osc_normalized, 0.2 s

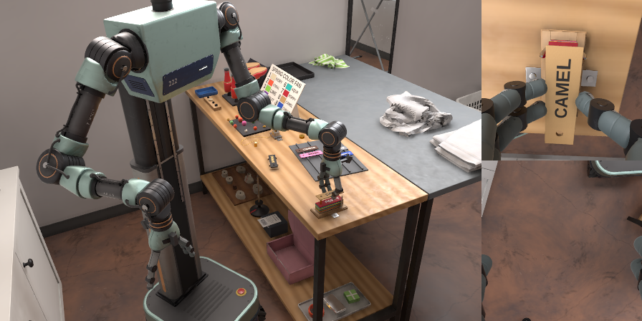R 346 -385 146, 0 0 -100, 0 100 0, 126, tips 0 -75 146, 12 74 147, -12 74 147. L 510 235 78, 0 0 -100, 87 -49 0, 25, tips 0 21 145, 12 -21 146, -12 -21 146. Base. Camera 1056 -906 976, -55 66 -51, 79 60 -7

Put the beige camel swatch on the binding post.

[0.002, -0.001, -0.001, 0.000, 0.000, 0.000, -1.00, 0.000, 0.000, 0.000, 0.000, 0.000, 0.000, 0.000, 0.000, 0.000, -0.001, -0.004, -0.002, 0.000, 0.000, 0.000, 0.84, 0.000, 0.000, 0.000, 0.000, 0.000, 0.000, 0.000, 0.000, 0.000, 0.000, 0.000, 0.000]
